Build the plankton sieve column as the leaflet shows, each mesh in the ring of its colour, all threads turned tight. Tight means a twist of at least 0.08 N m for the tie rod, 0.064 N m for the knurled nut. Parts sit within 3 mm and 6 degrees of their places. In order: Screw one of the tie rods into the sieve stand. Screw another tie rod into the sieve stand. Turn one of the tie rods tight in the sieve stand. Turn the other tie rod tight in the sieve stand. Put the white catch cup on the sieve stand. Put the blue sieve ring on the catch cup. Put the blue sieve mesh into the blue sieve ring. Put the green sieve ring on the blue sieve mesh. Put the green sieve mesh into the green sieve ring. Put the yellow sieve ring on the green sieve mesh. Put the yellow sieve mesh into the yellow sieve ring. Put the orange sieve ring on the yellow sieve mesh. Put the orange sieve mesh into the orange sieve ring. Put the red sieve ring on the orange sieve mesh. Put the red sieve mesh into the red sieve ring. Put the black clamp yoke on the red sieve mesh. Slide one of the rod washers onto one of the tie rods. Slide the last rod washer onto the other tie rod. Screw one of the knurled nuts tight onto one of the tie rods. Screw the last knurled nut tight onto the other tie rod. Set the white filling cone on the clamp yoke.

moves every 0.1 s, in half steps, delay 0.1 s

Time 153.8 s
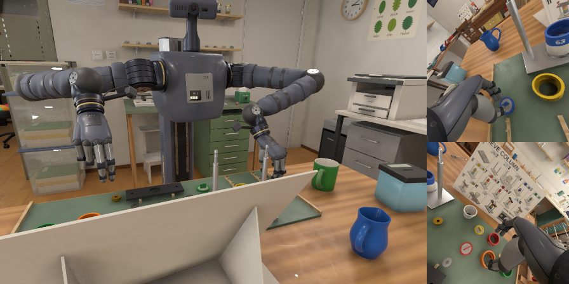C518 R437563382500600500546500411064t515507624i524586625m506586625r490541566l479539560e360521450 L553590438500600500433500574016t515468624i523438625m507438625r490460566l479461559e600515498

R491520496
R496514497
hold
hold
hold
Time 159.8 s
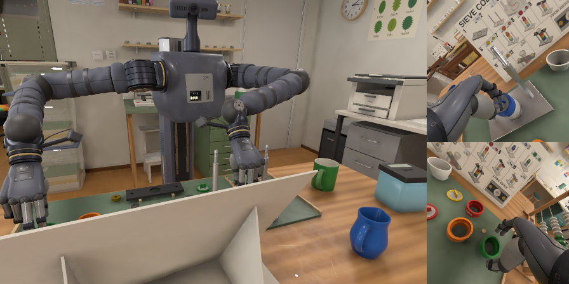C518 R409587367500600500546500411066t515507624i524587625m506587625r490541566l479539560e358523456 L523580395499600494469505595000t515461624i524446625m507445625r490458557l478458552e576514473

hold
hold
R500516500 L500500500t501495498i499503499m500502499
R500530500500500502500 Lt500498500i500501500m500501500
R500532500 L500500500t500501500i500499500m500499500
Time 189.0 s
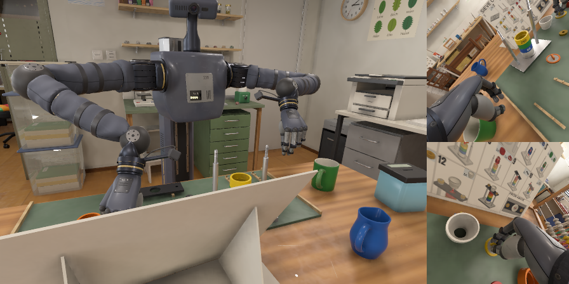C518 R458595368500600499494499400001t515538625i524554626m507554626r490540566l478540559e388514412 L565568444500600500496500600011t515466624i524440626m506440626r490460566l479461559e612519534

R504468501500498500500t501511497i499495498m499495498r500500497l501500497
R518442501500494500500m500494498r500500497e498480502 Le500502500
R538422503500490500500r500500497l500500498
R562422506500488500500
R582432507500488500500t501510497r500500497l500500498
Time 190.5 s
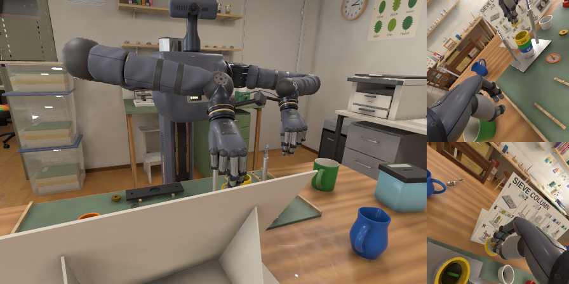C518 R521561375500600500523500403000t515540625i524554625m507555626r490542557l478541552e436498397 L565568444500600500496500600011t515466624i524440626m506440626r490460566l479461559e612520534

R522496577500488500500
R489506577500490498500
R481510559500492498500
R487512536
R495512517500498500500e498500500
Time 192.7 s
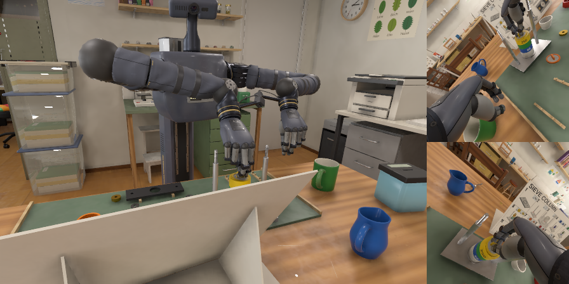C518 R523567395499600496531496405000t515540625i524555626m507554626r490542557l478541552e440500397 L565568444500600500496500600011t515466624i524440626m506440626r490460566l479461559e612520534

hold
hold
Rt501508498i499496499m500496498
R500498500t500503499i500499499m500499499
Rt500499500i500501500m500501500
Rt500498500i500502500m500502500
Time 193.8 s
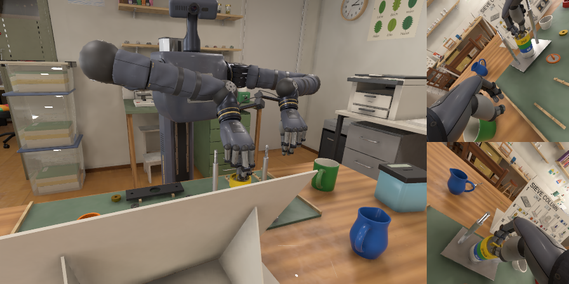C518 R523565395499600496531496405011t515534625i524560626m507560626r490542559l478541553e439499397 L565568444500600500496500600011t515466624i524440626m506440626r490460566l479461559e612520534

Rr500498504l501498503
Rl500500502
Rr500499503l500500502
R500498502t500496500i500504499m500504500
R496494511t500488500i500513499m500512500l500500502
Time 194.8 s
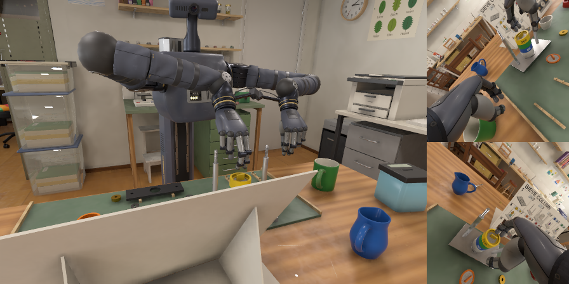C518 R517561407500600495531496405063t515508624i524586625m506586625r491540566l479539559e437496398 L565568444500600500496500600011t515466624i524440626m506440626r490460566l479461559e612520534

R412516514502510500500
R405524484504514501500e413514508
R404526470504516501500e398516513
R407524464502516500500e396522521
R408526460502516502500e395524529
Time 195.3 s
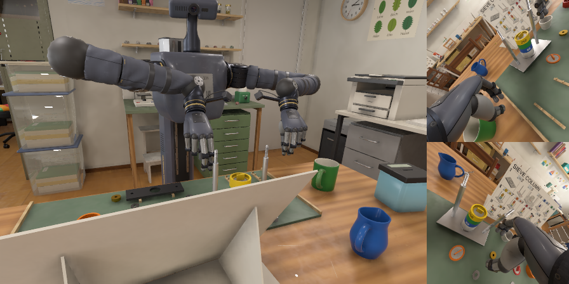C518 R493566406500600497520497402066t515506624i524587625m506587625r491540566l479539559e413501400 L565568444500600500496500600011t515466624i524440626m506440626r490460566l479461559e612520534

R408526460502516502500e397526538
R408526460500516500500e395528547
R408526460500516500500e402524555
R410526461502516500500
R410526461502516500500
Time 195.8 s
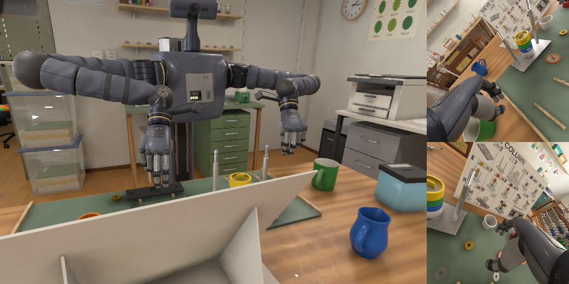C518 R467573395499600499505499400066t515506624i524587625m506587625r491540566l479539559e385508414 L565568444500600500496500600011t515466624i524440626m506440626r490460566l479461559e612520534

R408526460500516500500
R409526463500514500500
R409528463500514500500
R412526461500516498500
R423524467
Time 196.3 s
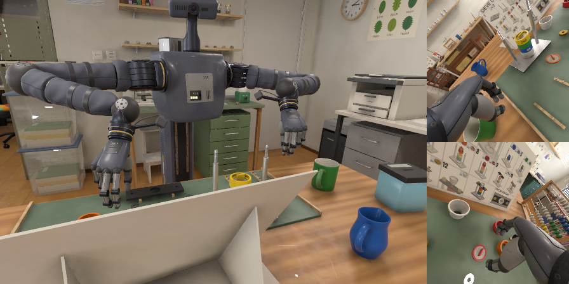C518 R442581384500600500491500400066t515506624i524587625m506587625r491540566l479539559e367514433 L565568444500600500496500600011t515466624i524440626m506440626r490460566l479461559e612520534

R438522474500504500500
R457518482e484512532
R474512489
R487510493
R496510497
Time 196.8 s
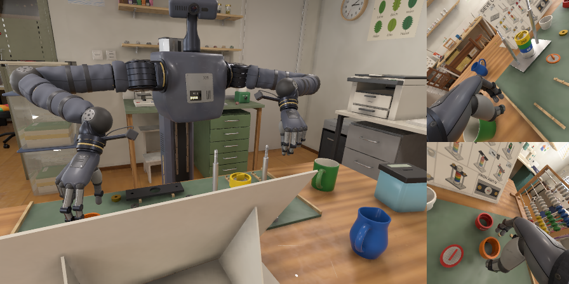C518 R429586378500600500487500401066t515506624i524587625m506587625r491540566l479539559e363517441 L565568444500600500496500600011t515466624i524440626m506440626r490460566l479461559e612520534

hold
hold
R500500502
hold
R500502500
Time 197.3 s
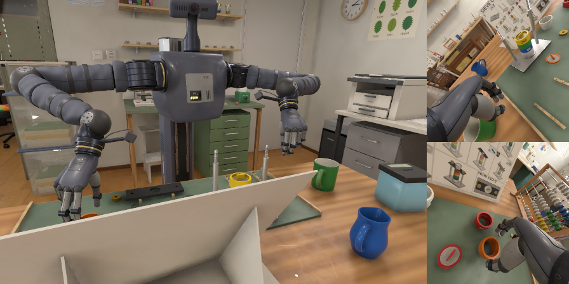C518 R429587378500600500487500401066t515506624i524587625m506587625r491540566l479539559e363516441 L565568444500600500496500600011t515466624i524440626m506440626r490460566l479461559e612520534

R502516500
R502530502500502500500
R499532504
R500524502
R502512502
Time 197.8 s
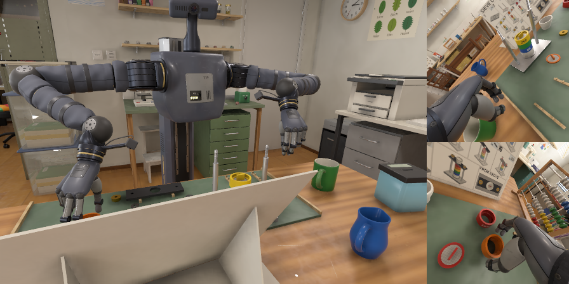C518 R429592378500600500486500401066t515506624i524587625m506587625r491540566l479539559e364516438 L565568444500600500496500600011t515466624i524440626m506440626r490460566l479461559e612520534

hold
R500500500
hold
Rt500505500i500495500m500496500
R500500500t500506500i500494500m500495500
R500502500i500494500m500495500
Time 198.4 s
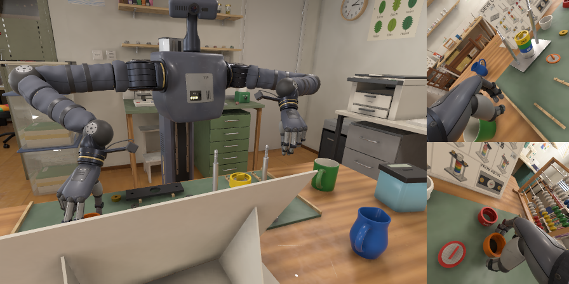C518 R429594378500600500486500401059t515510624i524583625m506584625r491540566l479539559e365516438 L565568444500600500496500600011t515466624i524440626m506440626r490460566l479461559e612520534

Rt500505500i500495500m500495500
Rt500504500m500496500
Rm500499500
Rt501515498i499493499m500494498r499500498l500501499
Rt502526495i499487498m500488497r500500497l501500497
R502498500t502527494i499486498m500487497r500500497l501501497
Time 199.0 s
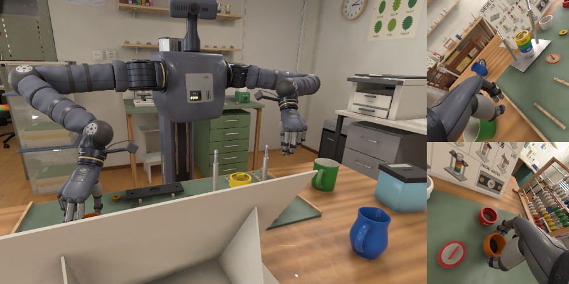C518 R429594378500600500486500401050t515515624i524579625m506579625r490540564l478539559e365516437 L565568444500600500496500600011t515466624i524440626m506440626r490460566l479461559e612520534

R504486501t501524495i499486498r500500497
R509472504500498500500t501519497i498488499m500490499r500500497l501500498
R532460514500496500500t501515498i498491499m500492499r500500497l500500498
R560454526500494500500t501511498i499493499m500494499r500500497l500500498
R579456533500494500500t501508499i499495499m500496499r500501497l500500498
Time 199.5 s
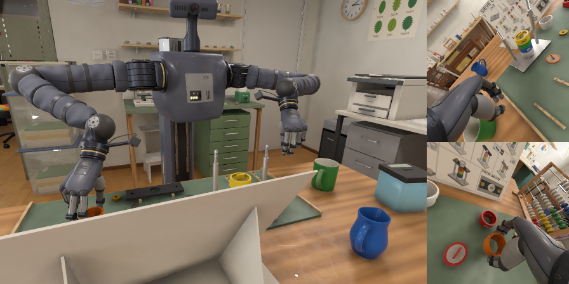C518 R434587381500600500488500401049t515515624i524579625m506579625r490540560l479540554e366515435 L565568444500600500496500600011t515466624i524440626m506440626r490460566l479461559e612520534

R589460537500492502500t500506500i500496500m500497500l500501498
R593462538500492502500t500506500m500498500r499502499
R593464538502492500500l500501500
R592466540502492500500t501508499m500497499e577472425
R592466540500492500500e587466427
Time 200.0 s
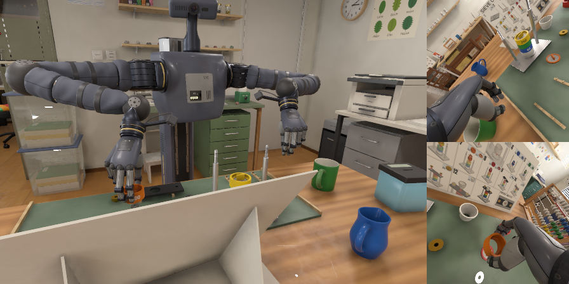C518 R459577391499600500496500400050t515513624i524578626m506579626r490542558l478541553e383510416 L565568444500600500496500600011t515466624i524440626m506440626r490460566l479461559e612520534

R595466538500492500500
R594468540502492500500i499495499
R592468540502492500500t500509499m500496499l500500499
R592466540500492498500e607470461
R592466540500492498500t500510499r500501499e611466472
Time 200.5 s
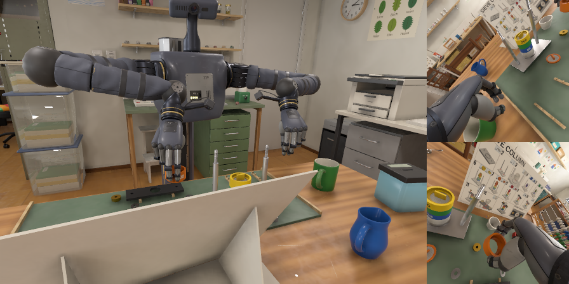C518 R485567403499600500503500400050t515514624i524578625m506579625r490542558l478541552e413501400 L565568444500600500496500600011t515466624i524440626m506440626r490460566l479461559e612520534

R593466538500492500500l500501499e610470480
R596468532500492500500t501510499r500501499e604476487
R596470522500490500500e596482496
R589476492500492498500e571486501
R579486460502492498500e542494502
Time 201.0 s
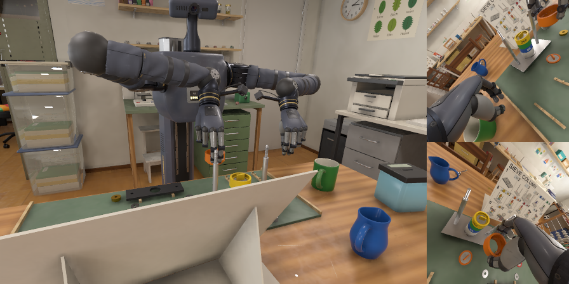C518 R511559411499600500511500401050t515514624i524578625m506579625r490543557l478542551e440495398 L565568444500600500496500600011t515466624i524440626m506440626r490460566l479461559e612520534

R555496437500492500500e518500501
R529506430500494500500
R514510446498496498500
R507512465
R503510482
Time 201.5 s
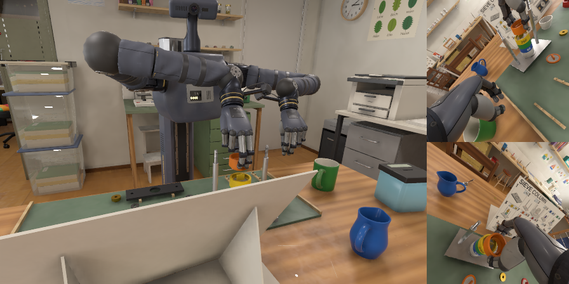C518 R522559396499600500517501401050t515514624i524578625m506579625r490543556l478542551e442497398 L565568444500600500496500600011t515466624i524440626m506440626r490460566l479461559e612520534

R501510492500498500500
R498506498500498500500
hold
hold
hold
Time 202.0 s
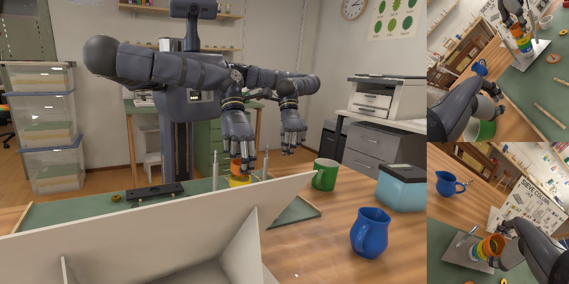C518 R523561395500600500517500402050t515514624i524578625m506579625r490543556l478542551e442498398 L565568444500600500496500600011t515466624i524440626m506440626r490460566l479461559e612520534

hold
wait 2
R500510502
R500520502
R500520500
R500514500
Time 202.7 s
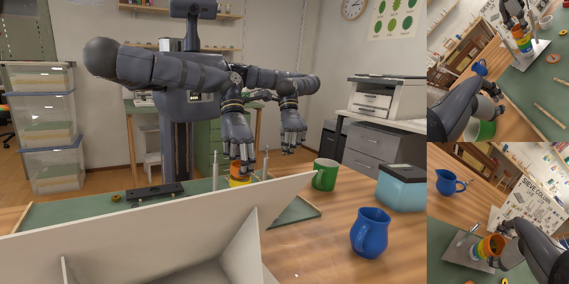C518 R523564395500600500517500402050t515514624i524578625m506579625r490543556l478542551e442499397 L565568444500600500496500600011t515466624i524440626m506440626r490460566l479461559e612520534

R500512500
R500510502
hold
hold
hold
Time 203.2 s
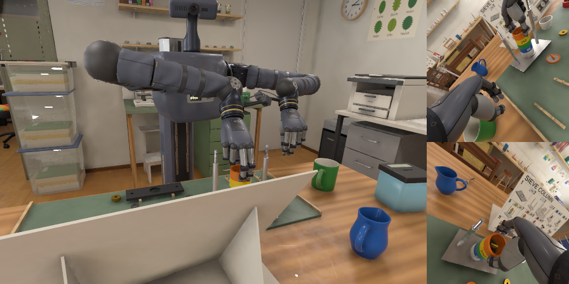C518 R523566395500600500517500402052t515513624i524579626m506579625r490543556l478542551e442500397 L565568444500600500496500600011t515466624i524440626m506440626r490460566l479461559e612520534

R500502500t500505500i499497500m500498500
Rt500499500i500500501m500499500
Rt500499500i500502500m500502500
R500498500t500497500i500503500m500503500
R500478500t500497500i500504499m500504500
R500460500t500495500i500505500m500505500r500499502l500499501
R500470502i500504500l501498505e499478504
Rr500497504l501499503
Rr500497504l501498503
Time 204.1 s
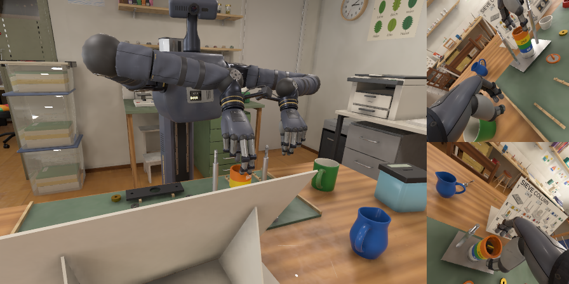C518 R523560395500600500517500402063t515507624i524586625m506585625r490541559l478540555e442497398 L565568444500600500496500600011t515466624i524440626m506440626r490460566l479461559e612520534

Rr500498504l501498503
R500498500t500505500i500495500m501496500r500500505l501499505
R500492502500496500500t500513500i500488500m501488500r500501504
R497484506500490500500i500488500m500488500
R492478521500480500500t500511500i500488500m500488500
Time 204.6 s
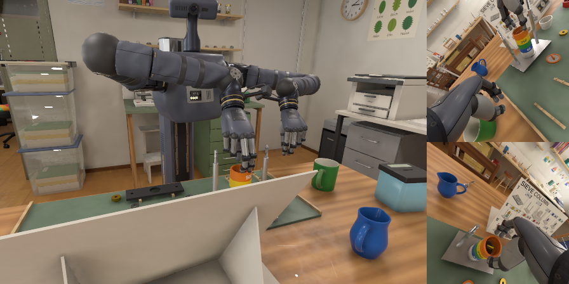C518 R523558396499600500521500402043t515517624i524575625m507575625r490540566l479539560e440496398 L565568444500600500496500600011t515466624i524440626m506440626r490460566l479461559e612520534

R487476536500472500500t500510500i500488500m500488500
R483480548500468500500t500509500i500493500m500490500
R482488554500466500500t500508500i500494500m500495500
R481502556500464500500t500503500m500498500
R480516553500464500500i500499500m500499500e467506500
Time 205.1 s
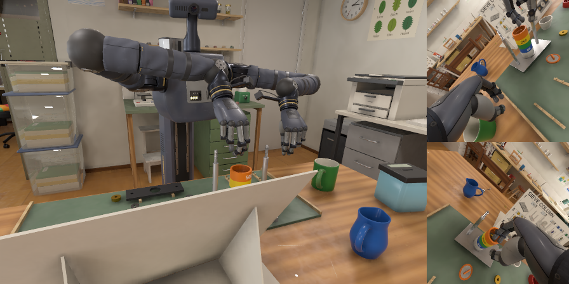C518 R519554407500600500547500412019t515529624i524564626m506563625r490540566l479539560e434495398 L565568444500600500496500600011t515466624i524440626m506440626r490460566l479461559e612520534

R480534543502464500500t500506498i499497499m500496499r500500499l500500499e467514500
R482546531502464500500t500502500i500499500m500499500r500500501
R486554522500464498500t500504499i499497499m500498499r500500499
R489560514500464498500t500499501i500501501m500502501r500500501
R490562508500464500500i500501500l500500501
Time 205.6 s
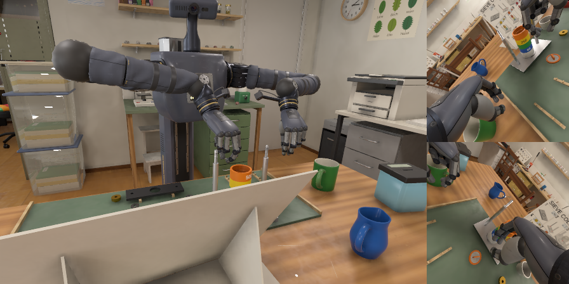C518 R514568417500600500577500436013t515533624i523561625m506561625r490540566l479539559e423503398 L565568444500600500496500600011t515466624i524440626m506440626r490460566l479461559e612520534

R489562504500464500500e469530504
R489560502500464500500t500499500e475526505
R491558502500464498500e475522503
R493552503502470498500e485520503
R494544501500476500500
